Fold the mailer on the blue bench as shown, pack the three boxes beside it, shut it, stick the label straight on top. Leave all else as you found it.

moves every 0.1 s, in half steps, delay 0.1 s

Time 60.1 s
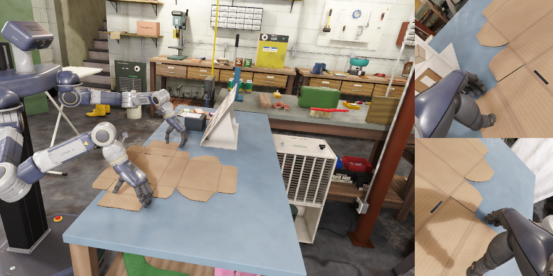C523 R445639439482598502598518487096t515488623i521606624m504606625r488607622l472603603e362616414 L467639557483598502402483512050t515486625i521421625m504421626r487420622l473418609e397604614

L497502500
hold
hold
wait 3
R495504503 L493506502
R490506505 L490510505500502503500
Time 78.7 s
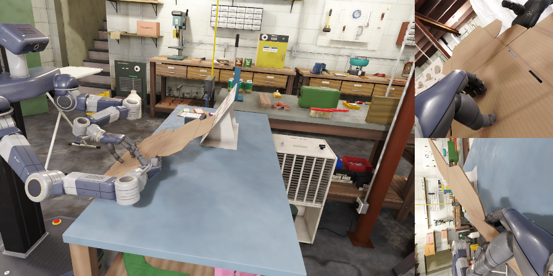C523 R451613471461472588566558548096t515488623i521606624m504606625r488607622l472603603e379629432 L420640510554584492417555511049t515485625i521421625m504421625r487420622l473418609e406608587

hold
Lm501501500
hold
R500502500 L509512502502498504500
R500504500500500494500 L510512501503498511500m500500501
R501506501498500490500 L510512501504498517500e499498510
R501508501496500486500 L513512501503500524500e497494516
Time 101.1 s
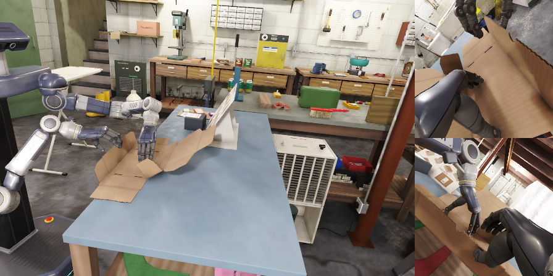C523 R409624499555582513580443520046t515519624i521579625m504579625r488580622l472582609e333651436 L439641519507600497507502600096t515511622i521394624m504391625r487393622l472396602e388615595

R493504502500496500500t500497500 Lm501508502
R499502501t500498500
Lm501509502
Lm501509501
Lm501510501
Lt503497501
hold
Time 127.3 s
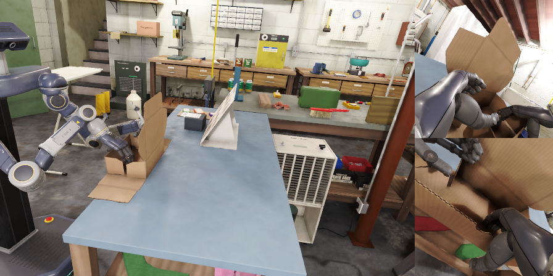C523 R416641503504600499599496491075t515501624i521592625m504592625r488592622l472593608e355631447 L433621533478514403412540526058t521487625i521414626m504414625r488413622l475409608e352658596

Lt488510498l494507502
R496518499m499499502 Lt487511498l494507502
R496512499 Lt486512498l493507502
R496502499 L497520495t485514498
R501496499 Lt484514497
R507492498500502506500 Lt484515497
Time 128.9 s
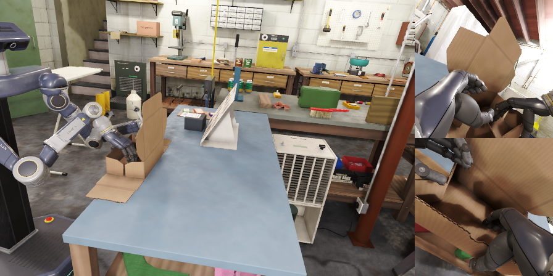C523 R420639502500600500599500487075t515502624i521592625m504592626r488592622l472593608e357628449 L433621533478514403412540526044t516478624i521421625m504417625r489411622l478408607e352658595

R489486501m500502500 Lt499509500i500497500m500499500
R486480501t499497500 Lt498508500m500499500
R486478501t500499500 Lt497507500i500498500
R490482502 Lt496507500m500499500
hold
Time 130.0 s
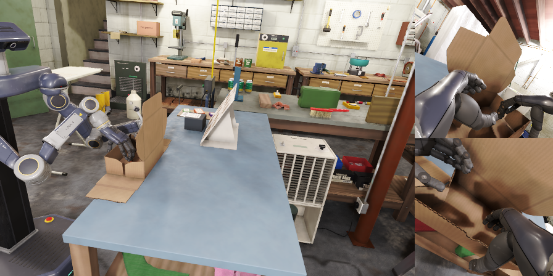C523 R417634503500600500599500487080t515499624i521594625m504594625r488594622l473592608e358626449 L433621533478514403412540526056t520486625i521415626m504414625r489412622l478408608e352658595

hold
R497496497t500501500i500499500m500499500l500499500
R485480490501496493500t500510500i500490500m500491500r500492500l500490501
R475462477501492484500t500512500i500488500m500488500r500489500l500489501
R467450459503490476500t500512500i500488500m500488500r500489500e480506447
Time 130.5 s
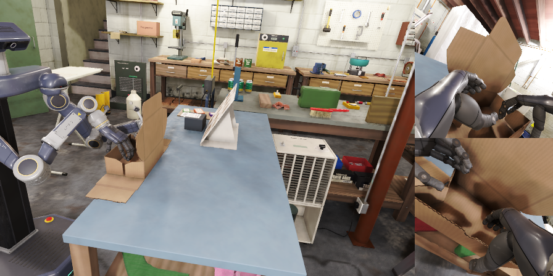C523 R415632502502600500599498489075t515501624i521591625m504592626r488593622l473588610e358626448 L433621533478513403412540526056t520486625i521414626m504414625r489412622l478408608e352658595

R466448442503486470500t500501500i500499500m500499500r500493500l500500499
R472464427503484470500t501510500i500495500m500498500r500494500l500499500
R483482417504486469500t500502500m500496500r500497500
R488502409504486469500t500504500r500497500l500499500
R489518404503484470500t500505500i500497500m500498500e379582446
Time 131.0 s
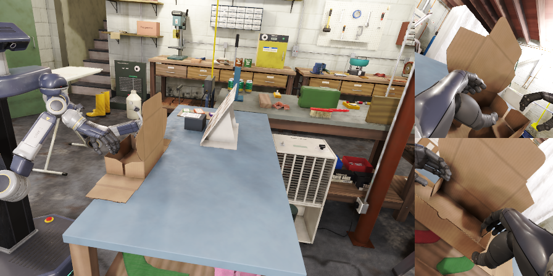C523 R409621485529596505596471500050t515515624i521579625m504581626r488579622l473580609e345634431 L433621533478514403412540526056t520486625i521414626m504414625r488412622l478408608e352658595

R488532406503486470500t501519497i500491499m500496499e358590470
R484546413503486470500t500504500i500497500m500498500e346596507
R479556433502486467500t500496500i500502500m500499500e347594548
R478564456502486467500e359584586
R486568482502484467500
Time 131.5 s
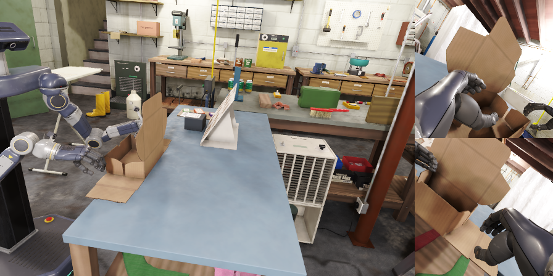C523 R405631462555583513582444512038t515522624i521574625m504576625r488578622l473580609e307659428 L433621533478514403412540526057t520486625i521414626m504414625r488412622l478408608e352658595

R499568501503486470500
R515550508502492477500t500499500
R530530508499496486500
R536512505500494494500
R533494502500490497500
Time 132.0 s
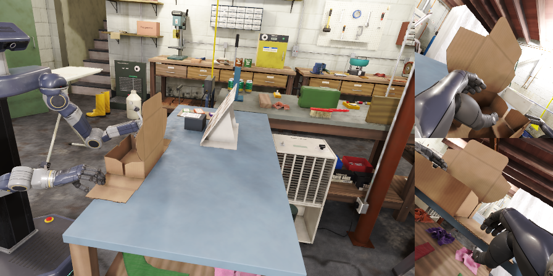C523 R408645461571567521564426518045t515517624i521577625m504577625r488578622l473580609e289669450 L433621533478514403412540526057t520486625i521414626m504414625r488412622l478408608e352658595

R517468499501482493500
R501450496502472491500
R497448495503468494500
R497452497503466497500
R499454499501464499500
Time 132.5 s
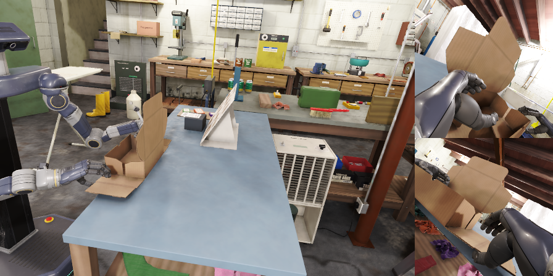C523 R412637461569563536556422530046t516516624i521577625m504577625r488578622l473580609e296662430 L433621533478514403412540526057t520487625i521414626m504414625r488412622l478408607e352658595

R500456503500464500500e545454444 Ll495503502
R502456507499464501500t498501500e551450449
R505456510497464503500e557446457
R506456514496466504500t498502500
R507456519495466506500t499503500
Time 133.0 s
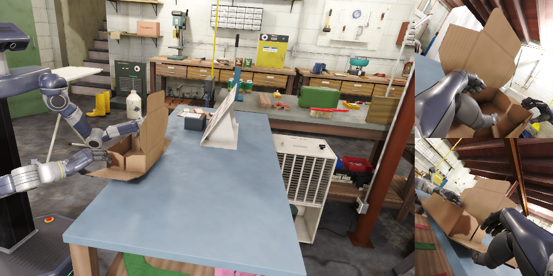C523 R412625463552564557543423548048t515514624i521577625m504577625r488578622l473580609e309649416 L434621533478514403412540525057t520487625i521414626m504414625r488412622l477405607e352658596

R509454526492466506500t500504500
R509452535489468506500t500505500
R510452546493470505500t500506500
R510452555499474501500
R509460556505482497500t500506499e548472516
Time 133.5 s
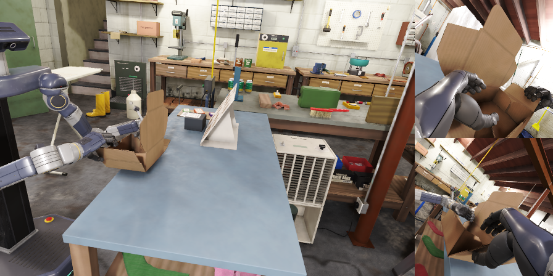C523 R413612472529571565529429564048t515514625i521577625m504577625r488578622l473580609e328632412 L433621534479514403412540525057t521487625i521414626m504414625r488412622l478406607e352658595

R507470555511490497500e529492518
R506486548514494496500t500506499e518512524
R505500542515496495500e509526526
R503514535515498495500e503532524
R504520528512500495500
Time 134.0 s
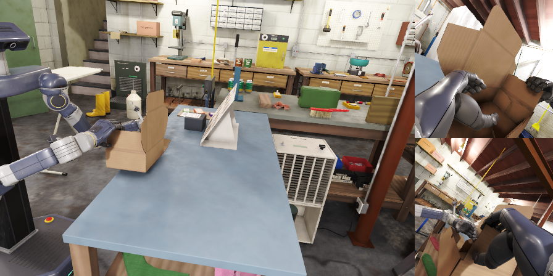C523 R415606486524563574520423560048t514514624i521577625m504577625r488578622l473581609e336631417 L433621533479514403412540525057t521487625i521414626m504414625r489412622l478406607e352658595

R503524524508500497500t500507500
R502520518t500511500i500497500m500499500r500499499
R502512513504500498500t500518498i500494499m500497499r500498499
Rt500526497i500490499m500495499
Rt500528495i500491498m500495498r500498500l500499500
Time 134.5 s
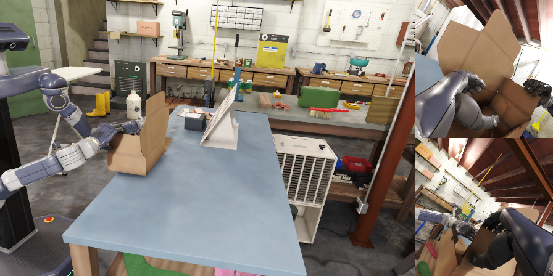C523 R415609489524558577518419556051t516510625i521574625m504576625r488577621l473580609e335636420 L434621534478514403412540525061t520490625i521414626m504414625r488412622l477406607e352658596

Rt500521496i500495499m500496499
Rt500510498i500496500m500496500
Rt500503500i500498500m500497501
Rt499501501i500499501m500498501
R500500497500502500500t499500501
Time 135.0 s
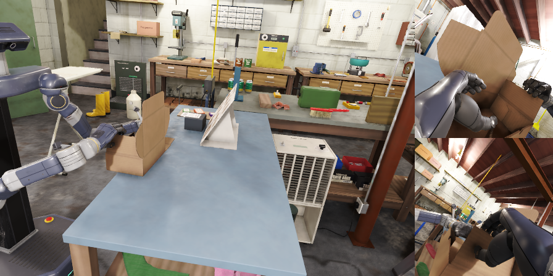C523 R415609490524558578517418555030t516525623i521569625m504571625r488575621l473580609e335636420 L433622533478514403412540526061t516491624i521414626m504414625r488412622l477406607e352659595

R498496490496504502500t499499501i499500500
R496490480492508503500t499496500i500502500m500501500r500502500
R496482472489510503500t499494500i500506500m500505500r500500501l499498500
R501480474489508503500t500493500i500508500m500508500r500503500l499500500 L499512499
R513482479492504503500l500501500 L500512503e499496507
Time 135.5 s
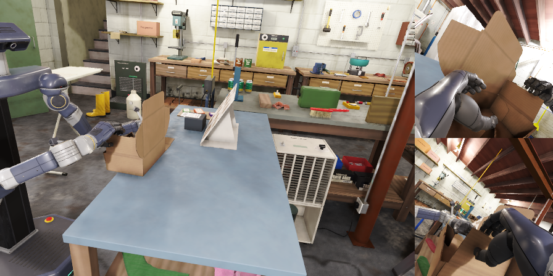C523 R415607486527563573522422559035t515521624i521571625m504571625r488576621l473579609e334633417 L433622533478514403412540526061t517491625i521414626m504414625r488412622l477406607e352659595

R522484485492502503500 L500514506
R525486490492502503500 L502514507
R523486502493500502500 L502514507
R522488517 L503514505
R518492534e520484510
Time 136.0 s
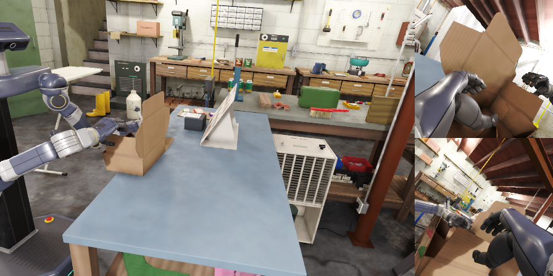C523 R420603482527569567525427564046t515517624i521577625m504578625r488578621l473580609e339625416 L433622535478513403412540526058t519488625i521414626m504414625r489413622l478407608e352658596

R515494546e519486512
R511498548
R508502542500498500500
R506508535
R507512531
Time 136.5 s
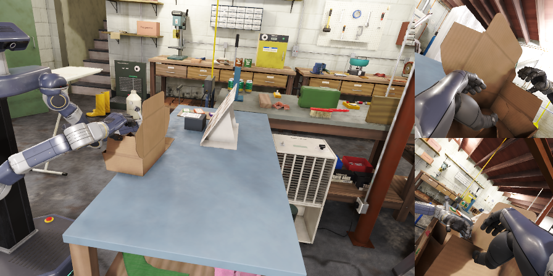C523 R424602493526569567525428565047t515516624i521577625m504578625r488578621l473580609e344622419 L433622535478513403412540526057t519487625i521414626m504414625r489413622l478408608e352658596

R504512525
R503512521
R502508515
Rt500502500
hold
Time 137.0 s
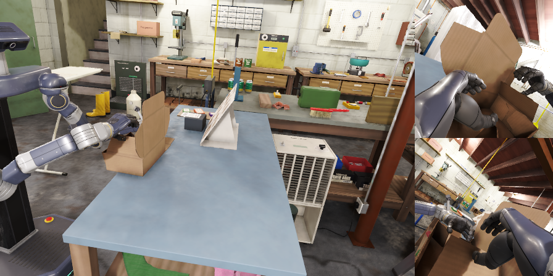C523 R426604498526569567525428565048t515515624i521577625m504578625r488578621l473580609e346623422 L433622535478513403412540526057t519487625i521414626m504414625r489413622l478408608e352658596

Rt500503501
Rt500504501
R500504506
R502510513
R504518520500502500500
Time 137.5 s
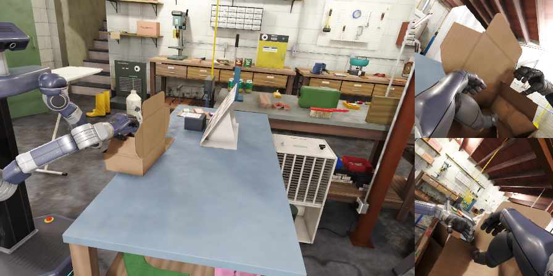C523 R426605499526569567525428565047t515516625i521577625m504578625r488578621l473580609e346623422 L433622535478513403412540526057t519487625i521414626m504414625r489413622l478408608e352658596

R504524525t501503499 L501514501
R504528525499502501500 L501512501
R504532522e500508506 L501508501
R504530517497500500500t501500500 L501504501
R501528511497500500500t501498500 L501500501
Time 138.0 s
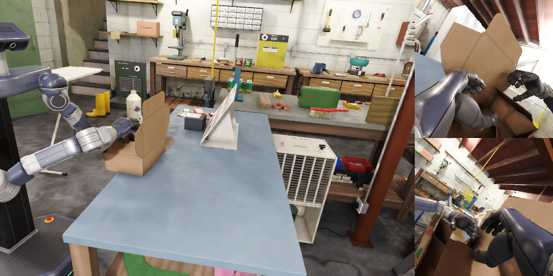C523 R427611504526570566526429565043t515520624i521577625m504578625r488578621l473580609e346626424 L433621535478513404412540526058t519488625i521414626m504414625r489413622l478408608e352658596

R500526508497500500500 L500496503
R500524506496500502500t500497500 L502492504
R500518506t500496500 L502488507
R499514504t500495500 L501486511
R499510501499500501500t500494501 L501488517500506500500
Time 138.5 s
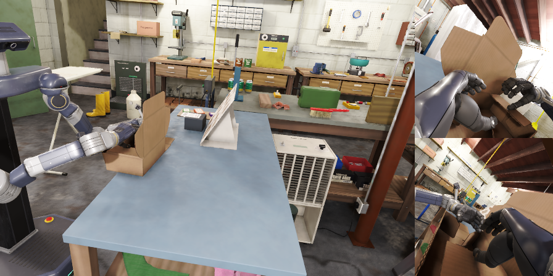C523 R427617506525573564527431567042t516520624i521577625m504578625r488578621l473580609e346628425 L434619536477513404411538526061t516491624i521414626m504414625r488413622l474411609e353657597

R499506501t500494501 L498494523500512500500
Rt500493501 L498498523500512500500
R499504499t500493501 L498498520500510500500t499501500m500499500
Rt500493501 L498498511
Rt500492501 L499498504500502500500
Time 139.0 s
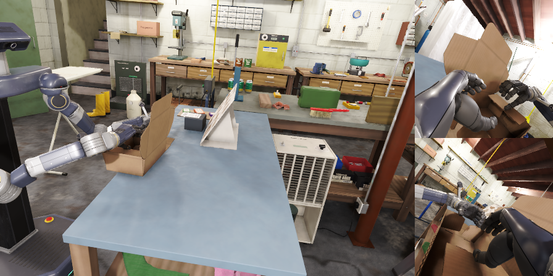C523 R427619507525573563527432568044t515519624i521577625m504578625r488578621l473580609e346628426 L434618542469514406414538534062t515492624i521414626m504414625r488413622l473411609e357653600

R499502499
Rt500491500
hold
L499500499500500503500t500506500i500494500m500495500r500495500l499496498
Rt500491501 L497498497502500504500t500514500i500486500m500486500r500487500l499489495
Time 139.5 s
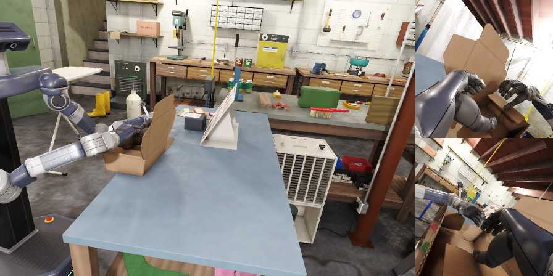C523 R427619507525573564527432568045t515518624i521577625m504578625r488578621l473580609e346628426 L434618543468513406414538534063t515492624i521414626m504414625r488413622l473411609e357653600

L498496496502502507500t500519499i500484500m500481500r500484500l498483492
Rt500491501 L498494496503502508500i500489499l499483491
L498496496505500510500i500493498r500492499l499487493
Rt500491500 L498496496502500507500i500497499l500495497
L497498497500500503500l500501501
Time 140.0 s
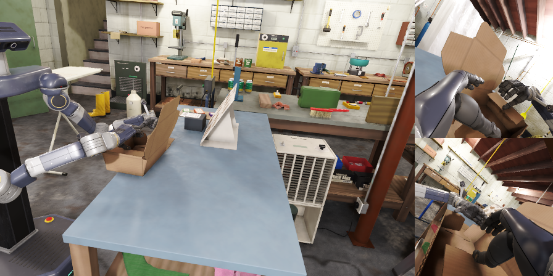C523 R427619507525573564527432568046t515517625i521577625m504578625r488578621l473580609e346628426 L434617542467514407412531536096t515511623i521397625m504394626r487396622l472393600e358652601

Ll500504503
Rt500491500 L499500499
hold
Rt500491500 Ll500502501
L496502499
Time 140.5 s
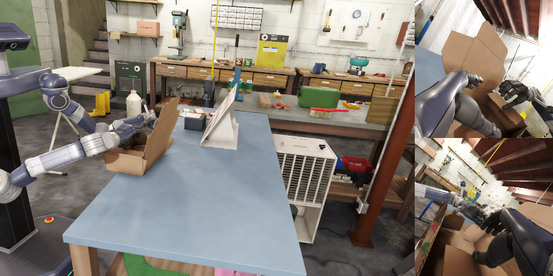C523 R427619507525573564527432568046t515517624i521577625m504578625r488578621l473580609e346628426 L434617542466513407412530536096t515512623i521394624m504394626r487394621l472395602e358652601

L496506499l499501501
L496510499
L497510500
L499510499l497499500
L499510499l496499500
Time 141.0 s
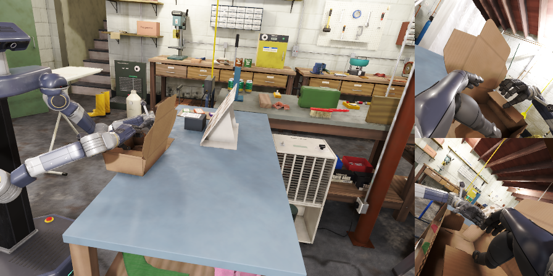C523 R427619507525573564527432568047t515516624i521577625m504578625r488578621l473580609e346628426 L433618542467513407412531536096t515512623i521394624m504394626r488393621l474396602e357652601

Ll495500500e499498507
Ll494500500
Rt501491501 Ll493500500
hold
Rt501492501 Lt500501500l492498500
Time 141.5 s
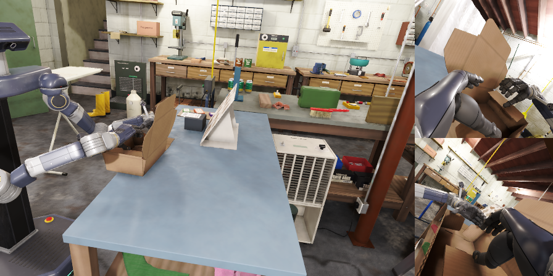C523 R427619507525573564527432568047t515516624i521577625m504578625r488578621l473580609e346628426 L433619542467514407412532536096t515512623i521394624m504394626r488393621l475396602e356652602

Lt500490501i500505501m500506500r500507501l495504503
Lt500487501i500512501m500512499r500513501l497509505
Rt501492500 L501508499500500503500t500486501i500513501m500511500r500513500l498510505
L501508499499500501500t500491501i500512500m500512500r499511500
L500508500497500500500t500494501i500511500m500512501r499511500l496507503
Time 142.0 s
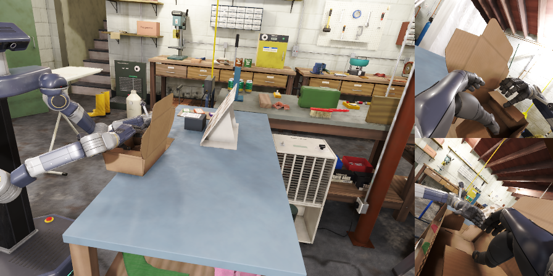C523 R427619507525573564527432568047t515516625i521577625m504578625r488578621l473580609e346628426 L433619542467514407412532536081t515501624i521406626m504404625r488405622l476402605e356652602

L500508500499500499500t500499499i500511500m500512500r499512500l496513504
Lt499500498i500504500m500505500r499505500l496512503
L499508499500502500500t498497499i500504500m500505500r500505500
Lt498503499i500501500m500501500r500502500
L499508499499500499500t498488499i500510499m500506499
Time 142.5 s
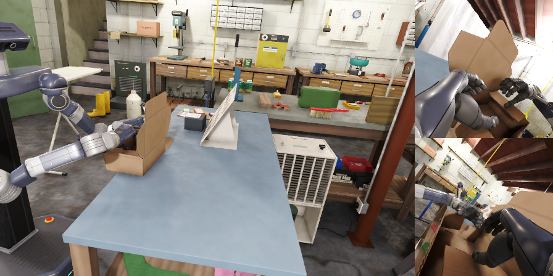C523 R427619507525573564527432568047t515516625i521577625m504578625r488578621l473580609e346628426 L433619543467514406413535535058t518491625i521417626m504417626r488417622l476416609e356653601

Rt501493499 L499508499t499473495i500517497m500510498
L499510499499500499500t499468493i500518497m500510498
Lt498479495i500507499m500505499
L500506497499500499500t498500500i500496501m500498500
Rt501494501 L499506499499500499500t497523505i500487503m500495502r500504500l496505501
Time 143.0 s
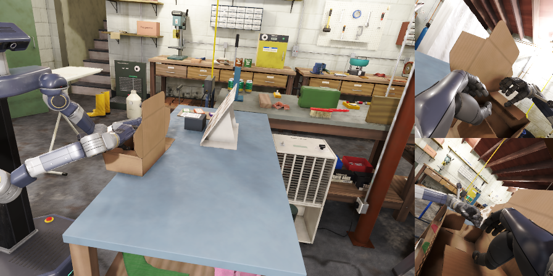C523 R427619507525573564527432568047t515515624i521577625m504578625r488578621l473580609e346628426 L433620543468514406414538535013t518461620i521436623m504428624r488418622l476415608e356653601

L499506499499500499500t498526505i500486502m500492502r500501500l495503501
L499508499499502499500t497525503l495502501
R499500499 L499500499500500500500t495522501l494501501
L499500499t492520500
Lt492515499l495501500
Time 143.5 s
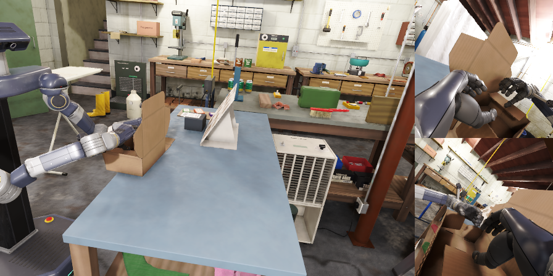C523 R427619507525573564527432568047t515515624i521577625m504578625r488578621l473580609e346628426 L433620543468514406415540535047t520482625i521420626m504420626r488420622l474418609e356653600

R499500499t500495500 Lt492511499
Lt491508498
Lt491506498l496500500
Rt501496501 L495514493t490504498
L494528486497502500500l498500500
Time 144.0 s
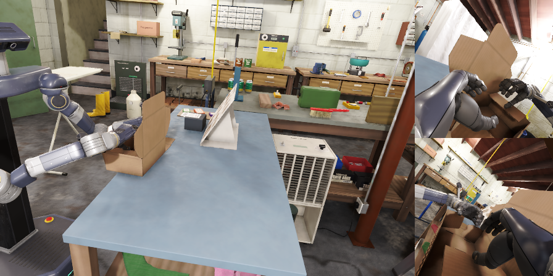C523 R427619507525573564527432568048t515515624i521577625m504578625r488578621l473580609e346628426 L433619543468514406415540535056t518491624i521420626m504420626r488420622l471418609e356653601

R500500500t501497501 L492536482t489504499
L493536481499500499500t487506499
L498534485t484508499l497502501
Lt482510499
Rt501498500 Lt480511498
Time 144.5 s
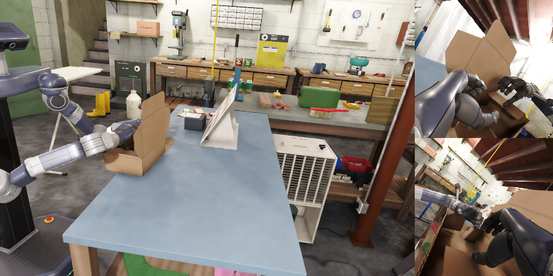C523 R427619507525573564527432568048t515515625i521577625m504578625r488578621l473580609e346628426 L432621541468514406416541535049t523484624i521420626m504420626r488420622l475415609e356654599

Lt478513498l494504501
Rt500500499 L497526495t478515497l493504501
R500500500 Lt477517497
Lt478519497l492503501
R501500501t499499500 Lt480520496l492503501
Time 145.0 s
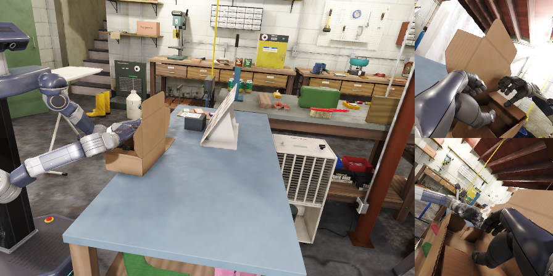C523 R427619507525573564527432568047t516515624i521577625m504578625r488578621l473580609e346628426 L433621541468514406416542535045t516480624i521420626m504420626r488419622l476416609e356654599

R503500503t499499500 Lt481520496l491503500
Lt482521495
Rt499500500 Lt483522495
Lt483520495l491503501
Lt489512496l490505501
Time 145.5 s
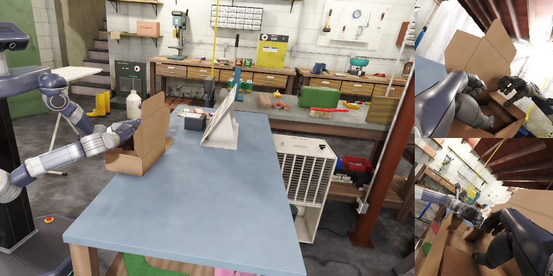C523 R427619507525573564527432568047t515516624i521577625m504578625r488578621l473580609e346628426 L432621541468515407416542536056t507492624i521420626m504420626r488419622l476416608e356654599

Lt503498500l488507502
Lt512490503l488507502
Lt515487503
Lt513487502
R499498499 Lt508492501
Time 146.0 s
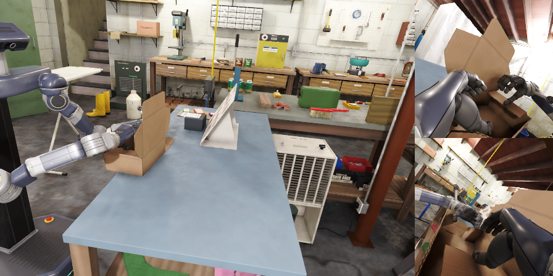C523 R428619507525573564527432568046t515516624i521577625m504578625r488578621l473580609e346628426 L432622541469515406417545534059t507494623i521420626m504420626r488419622l478415608e355655598

R498488496501502499500 Ll489506502
R498476493 Lt501499501l489507502
R495468490501500499500
R491462484 Ll490507502
R487462475t500501500
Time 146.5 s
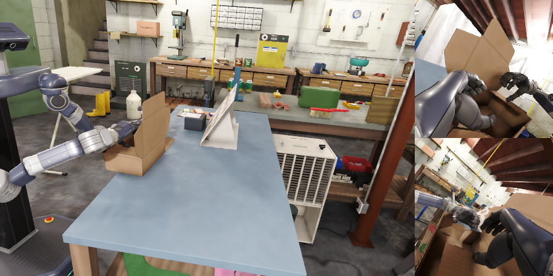C523 R427614506526572564527431567047t515516624i521577625m504578625r488578621l473580609e346627425 L432622541469514406418545534051t515486624i521420626m504420626r488419622l478415608e355655598

R485464465e489484477
R482470454e483486471 Ll490507502
R477480447e477496472 Ll491507502
R474488442e471502472
R471496439
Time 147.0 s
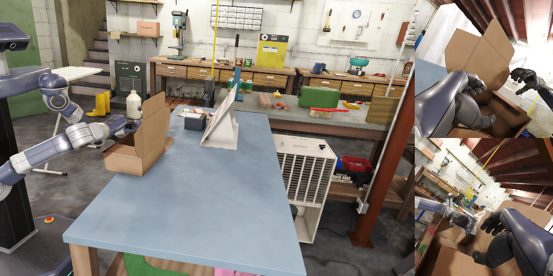C523 R422605495526572564527431567046t515517624i521577625m504578625r488578621l473580609e342623418 L432622541469514406417545534051t515486625i521420626m504420626r489419622l479415609e355655598

R470504441500502500500
R469510445500506500500 Ll491508502
R469512451497514503500
R471514458496518504500e447512469
R475512467496518502500
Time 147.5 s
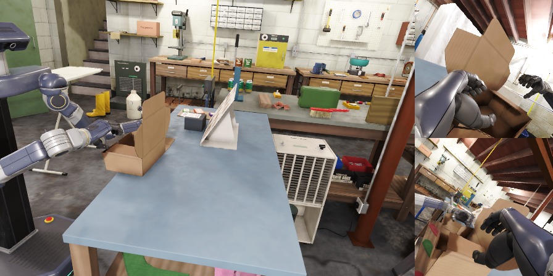C523 R414606479530573562531431566046t515517624i521577625m504578625r488578621l473580609e331628411 L432622541469514406417545534051t515486625i521420626m504420626r489419622l479415609e355655598

R483508480497514500500
Ll491508501
hold
R501500501
Ll491507502
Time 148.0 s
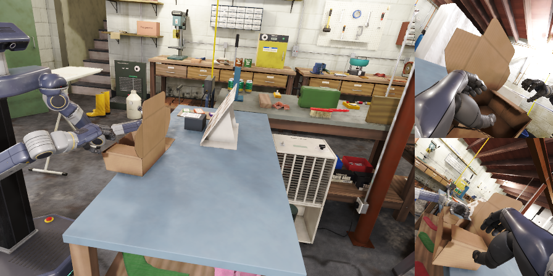C523 R410608474535574557538433563046t515517624i521577625m504578625r488578621l473580609e324630408 L432622541469514406417545534051t515486625i521420626m504420626r489419622l479416608e355655598

R500500508499504501500t500492500i500508500m500508500r500508500l500508500
R502502528496512504500t500485500i500515500m500514500r500514500l499514498
R504504549496520507500 Ll492507502
R507504568495528509500
R507504579494532510500i500502500e520438483
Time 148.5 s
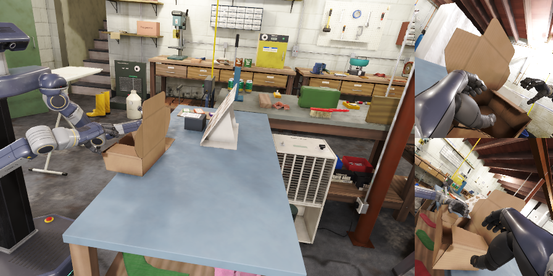C523 R411609479537576553546435561070t515505624i521590625m504590625r488590621l472592608e324628407 L432622541469514406417545534051t515486625i521420626m504420626r489419622l479415608e355655598

R506506583494532510500e533424490
R502508585494532510500e550432507 Ll491507502
R499510585494534510500e567456530
R495514581494534510500
R492518576495534509500
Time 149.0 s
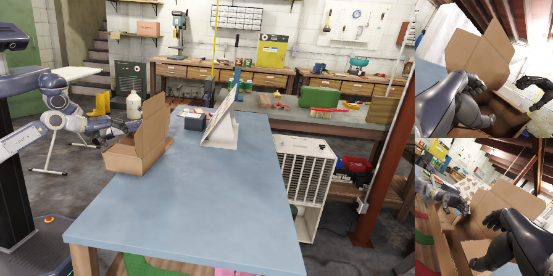C523 R412611501542584535569445548075t515501624i521592625m504592625r488592621l472594607e336612408 L432622541469514406417545534051t515486625i521420626m504420626r489418622l479415608e355655598

R491524570493536507500
R491530564492536509500
R499536555494534510500e562486587
R514544547495534509500e550488585
R525546535495532512500
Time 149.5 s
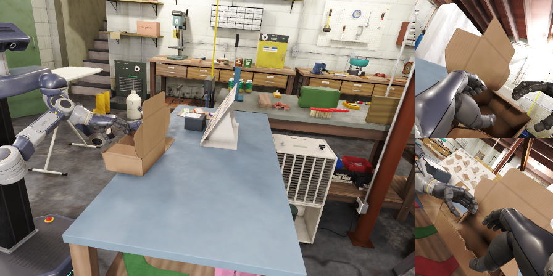C523 R411619519543589515585455525075t515501624i521592625m504592625r488592621l472594607e356609429 L432622541469514406417545534051t515486625i521420626m504420626r489418622l479415608e355655598

R530542521495530517500 Ll490507502
R527536508497526521500
R521530503497524524500
R517528499499524526500
R516528501500522527500
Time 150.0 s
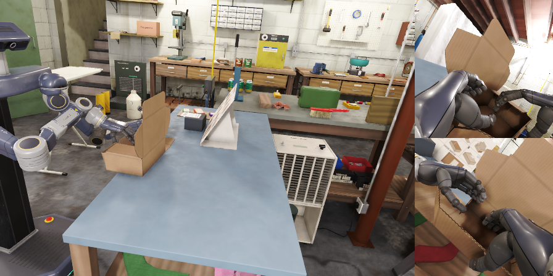C523 R417630524529596501596471501075t515501624i521592625m504592625r488592621l472594607e363608447 L432622541469514406417545534051t515486625i521420626m504420626r489418622l479415608e355655598

R513528504501522525500
R509528505503522524500
R506526505504520522500
R504530504502512518500e503500521
R506530503502506510500 Lt500501500
